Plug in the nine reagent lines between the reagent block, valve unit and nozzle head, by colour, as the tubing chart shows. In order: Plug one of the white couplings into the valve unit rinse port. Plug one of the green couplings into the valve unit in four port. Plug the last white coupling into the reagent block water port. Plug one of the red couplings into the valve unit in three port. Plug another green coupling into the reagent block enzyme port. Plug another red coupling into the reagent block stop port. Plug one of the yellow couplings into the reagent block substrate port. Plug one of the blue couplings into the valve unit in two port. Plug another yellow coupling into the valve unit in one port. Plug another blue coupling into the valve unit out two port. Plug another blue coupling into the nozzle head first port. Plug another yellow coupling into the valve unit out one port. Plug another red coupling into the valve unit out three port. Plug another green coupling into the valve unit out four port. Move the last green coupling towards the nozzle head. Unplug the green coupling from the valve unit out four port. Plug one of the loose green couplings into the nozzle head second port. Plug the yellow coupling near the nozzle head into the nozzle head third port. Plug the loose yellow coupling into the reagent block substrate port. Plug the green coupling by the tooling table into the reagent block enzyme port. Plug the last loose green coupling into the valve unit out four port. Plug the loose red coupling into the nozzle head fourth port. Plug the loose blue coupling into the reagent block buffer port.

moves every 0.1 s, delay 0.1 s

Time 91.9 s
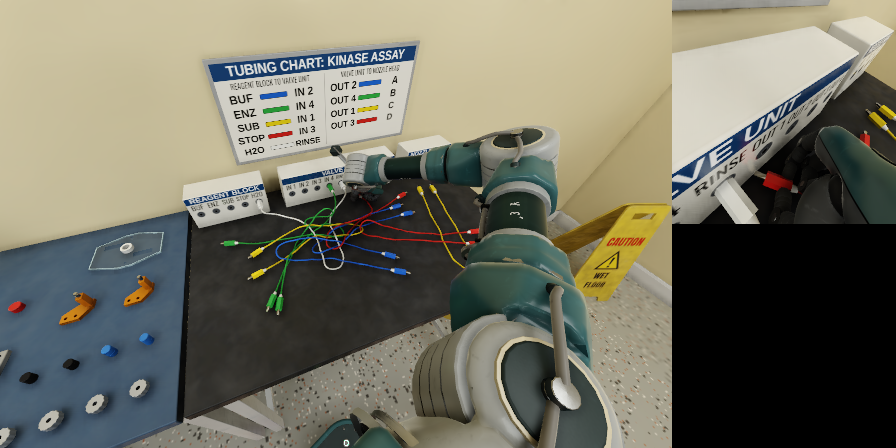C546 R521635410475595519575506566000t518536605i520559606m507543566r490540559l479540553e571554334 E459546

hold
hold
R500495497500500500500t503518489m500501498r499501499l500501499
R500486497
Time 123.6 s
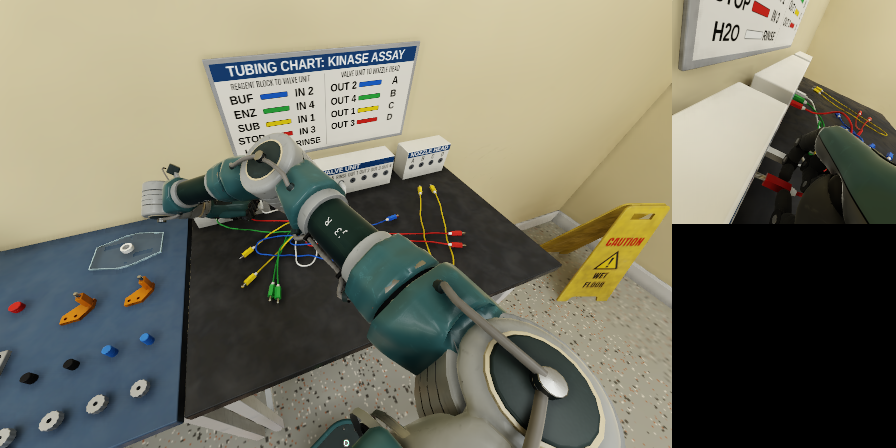C546 R440623379514593535591474533001t516535606i519558609m507546563r490543556l478542551e482555328 E459546

Rt504512494i502487492
R501500499t504514492i503485490
Rt504512494i503487492
Rt504515492i504485490
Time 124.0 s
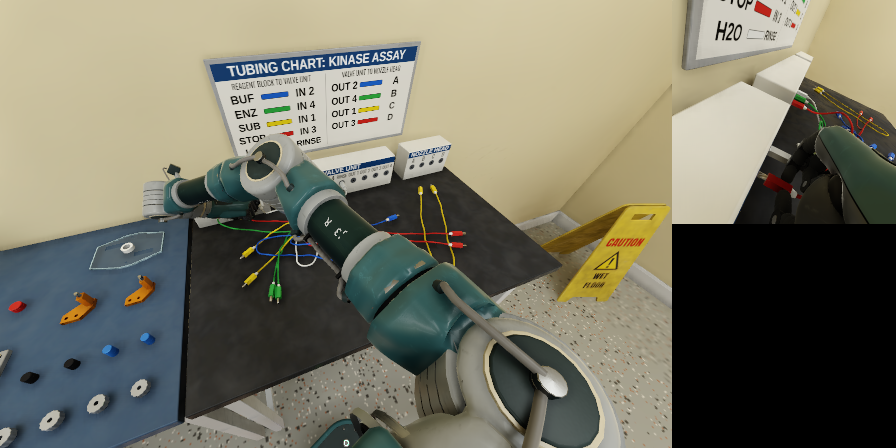C546 R440623380513593535591474534002t517535606i518557609m507546563r490543556l478542551e482555328 E459546

R499499500499502499500i503485490
R499498501498504499500t503511495i502488493m500500499r500500499
R497497503497505499500t504513493i503487492
R496497505498506499500t504515492i503485490
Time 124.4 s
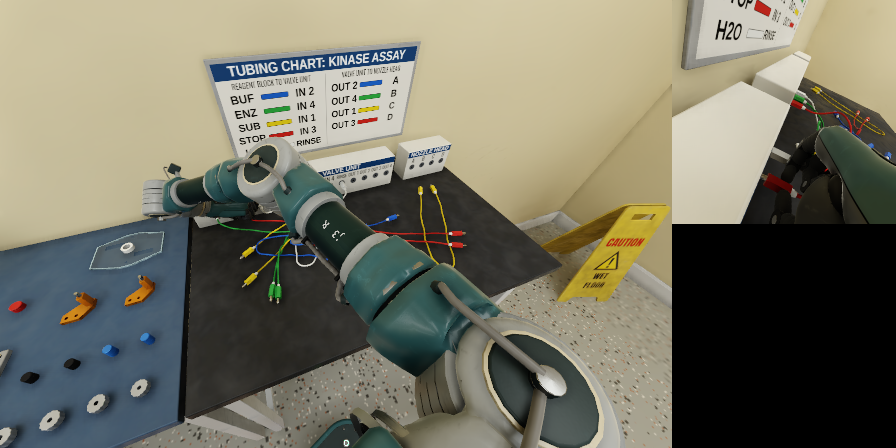C546 R440623380516593533591474531002t516535606i518557608m507546562r490543556l478542551e480557326 E459546

R496498508499506500500t505517490i504483488m500500501
R497498509500505500500t505519489i504481487
R497498510501503500500t506521487i505479485
R497499510501502500500t505521487
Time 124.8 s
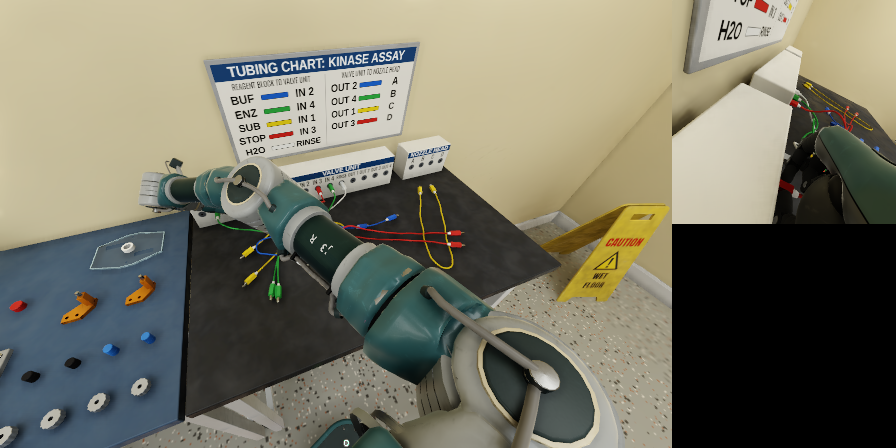C546 R438622383519594529593474524001t515535606i518558609m507546563r490543555l478542551e473563321 E459546

R498498508501502500500
R499498505i505479484
R499498503
hold
